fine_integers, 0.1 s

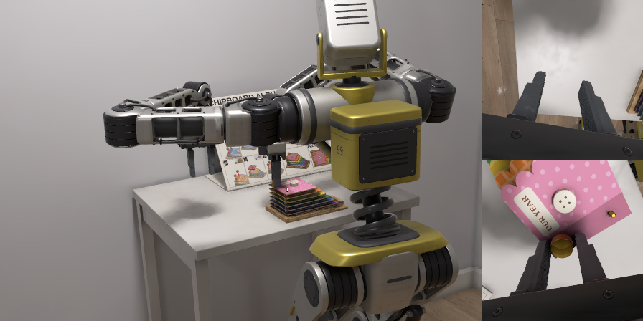R 307 94 92, 0 0 -100, -97 25 0, 31. L 324 297 144, 1 0 -100, 0 -100 0, 40. Base. Camera -1269 672 653, 92 -28 -29, -31 -95 -5
30663,9439,9180,19254,-24793,-37,3058,32364,29654,14399,-31400,-9,-99,4021,0,0,0

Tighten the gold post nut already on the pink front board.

30662,9441,9180,24334,-19824,-27,3058,32362,29651,14393,-31399,-8,-97,4021,-22,-1,0
